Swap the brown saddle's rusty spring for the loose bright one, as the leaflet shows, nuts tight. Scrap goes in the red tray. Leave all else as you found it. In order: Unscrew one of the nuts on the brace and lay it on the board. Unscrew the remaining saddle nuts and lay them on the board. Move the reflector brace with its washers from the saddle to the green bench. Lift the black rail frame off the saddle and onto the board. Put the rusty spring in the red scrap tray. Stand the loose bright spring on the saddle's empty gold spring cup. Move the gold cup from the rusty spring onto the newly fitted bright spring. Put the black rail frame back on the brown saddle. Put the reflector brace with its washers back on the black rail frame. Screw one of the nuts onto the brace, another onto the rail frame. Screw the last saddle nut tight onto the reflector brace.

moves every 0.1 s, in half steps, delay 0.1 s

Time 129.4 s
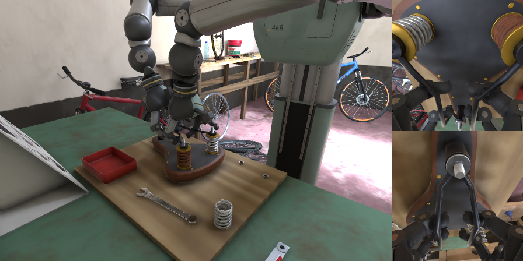C524 R483571407538590480560493580015t500482630i523602629m500514631r477599632e453475490 L492572397497598521423511437015t500518630i523398629m500486631r477402633e561477357

Rt500498498i500499501m500494498r500503498 Lt500504499i500501501m500504498r500497497
Rt500499499i500501500m500499500r500504497 Lt500503498i500506505m500507496r500499499
Rt500503500m500499501 Lt500500497m500510495r500503502
Rt500505501 Li500506505r500505504
Rt500501500m500499500 Lt500494498i500506505m500510496r500505504
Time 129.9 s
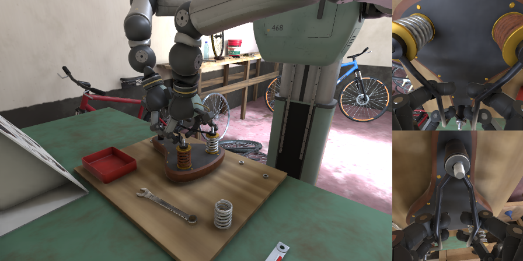C524 R483571407538590480560493580010t500483629i523603629m500511631r477602630e453475490 L492572397497598521423511437010t500519628i523402633m500492628r477405636e561477357

Rt500503498i500499501m500495497r500499500 Li500506505r500503502
Rt500501500i500501499m500500499r500501499 Li500507505m500508497r500502501
Rt500501499i500501499m500499499 Lt500496499i500507504m500507498r500502501
Rt500502501m500502502r500503498 Lt500498502i500493494m500492504r500491493
Rm500502501r500504496 Lm500489505r500490492
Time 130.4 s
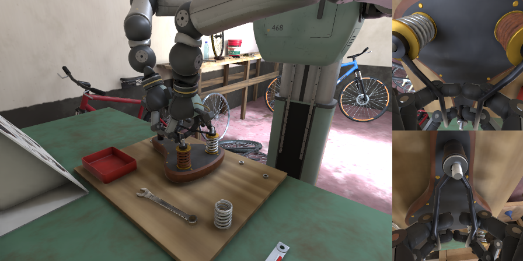C524 R483571407538590480560493580006t500486628i523601630m500509629r477599632e453475490 L492572397497598521423511437000t500513626i523412640m500497627r477411640e561477357

Ri500502498r500503497 Li500487490m500488504r500490492
Rm500501500r500502498 Lm500491502r500492494
Lt500500501m500499500
Lm500503499
Li500499499
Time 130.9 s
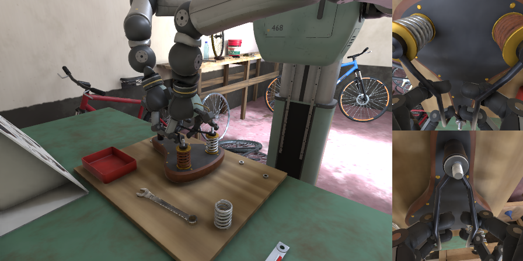C524 R483571407538590480560493580006t500487629i523601631m500511630r477603629e453475490 L492572396497598521423511437010t500513629i523398630m500485632r477398630e561477357

L504498503
hold
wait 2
R503492501 L503492501
R503486501 L503486501
R503480501 L503480501
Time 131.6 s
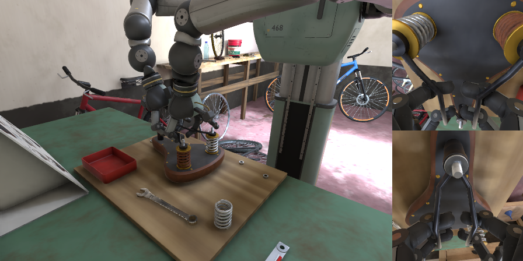C524 R483570407538590480560493580006t500487629i523601631m500511630r477603629e453475490 L492571397497598521423511437007t500513629i523398629m500489631r477398629e561477357

R503478501 L504478500
R504478500 L504476500
R504478500 L503476501
R503476501 L503476501
R503474501 L504476500
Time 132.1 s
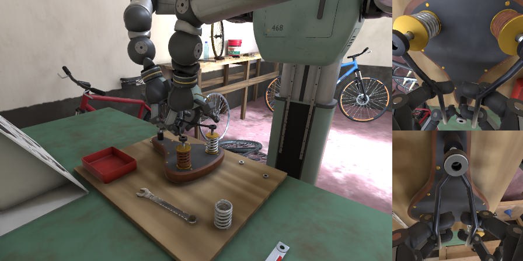C524 R484565407538590480560493580006t500487629i523601631m500511630r477603629e453473492 L492565397496598521423511437007t500513629i523398629m500489631r477398629e561474357

R503466501t500500499 L504466500
R503460501 L503460501m500501499
R503464501 L503466501
R503476501 L504476500
R503488501
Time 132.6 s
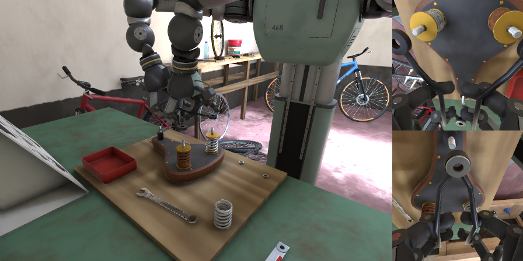C524 R483557407538590480560493580006t500487629i523601631m500511630r477603629e453470493 L492557397496598521423511437006t500513629i523398629m500489630r477398629e562469356

Lm500501500
L503498501
hold
hold
Rt500501500
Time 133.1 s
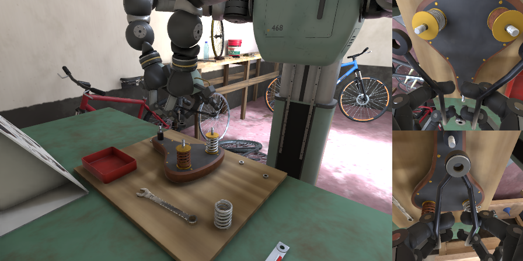C524 R483556407538590480560493580006t500487628i523601631m500511630r477603629e453470494 L492557397497598521423511437006t500513629i523398629m500489631r477398629e562468356

hold
R507498496t500501501 L508498498
R515498495t500500501 L517498494
R530498487 L531498487
R548498480 L548498480
R566498471e499496458 L566498471
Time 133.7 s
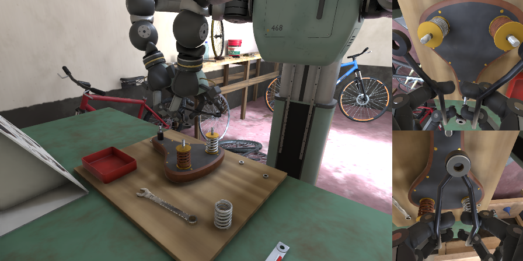C524 R487556405538590480560493580006t500488629i523601631m500511630r477603629e453470492 L496557395496598521423511437006t500513629i523398629m500489631r477398629e565468353

R580498464498498501500e500494446 L580498464
R590498461 L589498460499498498500m500500499
R592498461 L591498459e569494450
R590498461t500500499 L590498461e574496452
R590496461499498498500 L590498461m500499500e580500453
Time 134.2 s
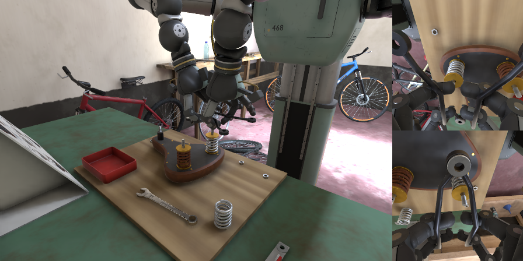C524 R510556395538590480559493580006t500487629i523601631m500511630r477603629e454470477 L519557385496598520424511436006t500513629i523398629m500489630r477398629e582468338

R590498461 L592498461e584496458
R592500461 L592500461
R592498461 L589500460499498498500
R592498461497498499500e532502417 L591498459m500500501
R584502462 L586502461
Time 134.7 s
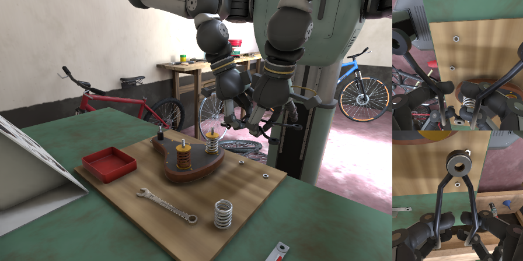C524 R534556384538590480558493581006t500487629i523601631m500511630r477603629e459471455 L543557374497598520425511435007t500513629i523398629m500488630r477398629e605468327

R575510467 L576510469
R563522475 L561524474m500501500
R546538481 L546538479
R529552490 L530552487m500502499
R516568496 L515568495499498498500e504534496
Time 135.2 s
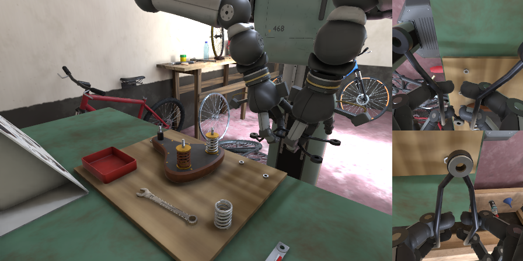C524 R551563376539590480558493581006t500487629i523601631m500511630r477603629e468475437 L560563366497598520425511435007t500513629i523398629m500488631r477398629e625471323

R506570499 L506572499e492536497
R503566501 L501568502
R501552502 L499552503m500501499
R501536502 L499534503
R500518504 L502516504
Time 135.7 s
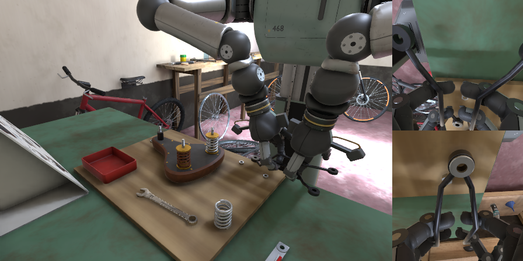C524 R553580375539590480558493581006t500487629i523601631m500511630r477603629e471487433 L562581366498598520425512435006t500513629i523398629m500489631r477398629e625481323

L501504502m500501499
hold
R499498503 L499498503
hold
Rt500500501
hold
R500498504 L497498504
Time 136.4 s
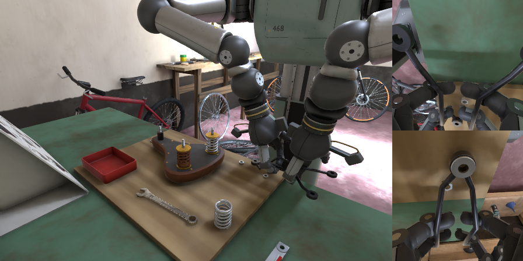C524 R552582376539590480558493581006t500487629i523601631m500511630r477603629e471489434 L562582366498598520425511435005t500513629i523398629m500490630r477398629e624482323

R498498505 Lm500499500
hold
Rt500501499
hold
hold
R498506501497496499500 L501504502497496499500m500501500
